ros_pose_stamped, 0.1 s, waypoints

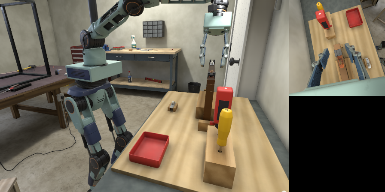R 706 -35 289, 8 -47 -88, -98 -19 1, 58. Camera 835 -728 398, -50 79 -35, 85 53 -3
pose: {position: {x: 0.7058, y: -0.0347, z: 0.2890}, orientation: {x: 0.747, y: -0.617, z: 0.188, w: 0.160}}
gripper: {position: 0.0575}

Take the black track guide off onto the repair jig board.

pose: {position: {x: 0.7063, y: -0.0283, z: 0.2677}, orientation: {x: 0.745, y: -0.620, z: 0.187, w: 0.160}}
gripper: {position: 0.0450}
